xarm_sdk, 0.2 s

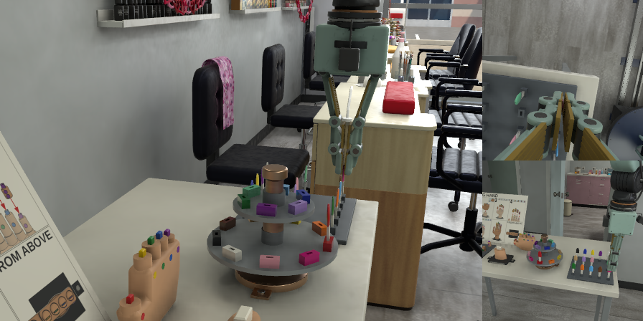R 598 -408 933, 0 0 -100, -100 -1 0, 3. Camera 515 586 1215, 26 -93 -28, -96 -27 2
arm.set_servo_cartesian([598.2, -407.8, 933.4, 179.9, 0.0, -89.7])
arm.set_gripper_position(12)

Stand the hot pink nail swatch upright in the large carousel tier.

arm.set_servo_cartesian([597.6, -399.2, 981.4, 179.9, 0.0, -92.7])
arm.set_gripper_position(0)
